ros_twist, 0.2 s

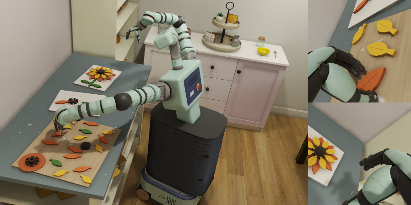R 516 -111 299, 0 0 -100, 100 0 0, 81, tips 13 -10 103, 18 89 104, 3 90 105. L 468 655 31, 1 0 -100, -92 40 -2, 39, tips 13 -13 105, 18 -65 105, 3 -65 105. Base. Camera -541 1630 1173, 36 -75 -56, -86 -49 10

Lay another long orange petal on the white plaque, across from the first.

right_twist: {linear: {x: 0.000, y: 0.000, z: 0.000}, angular: {x: 0.00, y: 0.00, z: 0.00}}
right_gripper: {position: 0.081}
right_thumb: {thumb_x: 0.000, thumb_y: 0.000, thumb_z: 0.000}
right_index: {index_x: 0.000, index_y: 0.000, index_z: 0.000}
right_middle: {middle_x: 0.000, middle_y: 0.000, middle_z: 0.000}
left_twist: {linear: {x: -0.002, y: -0.002, z: -0.031}, angular: {x: 0.00, y: 0.00, z: 0.00}}
left_gripper: {position: 0.039}
left_thumb: {thumb_x: 0.000, thumb_y: 0.000, thumb_z: 0.000}
left_index: {index_x: 0.000, index_y: 0.000, index_z: 0.000}
left_middle: {middle_x: 0.000, middle_y: 0.000, middle_z: 0.000}
cmd_vel: {linear: {x: 0.000, y: 0.000}, angular: {z: 0.00}}
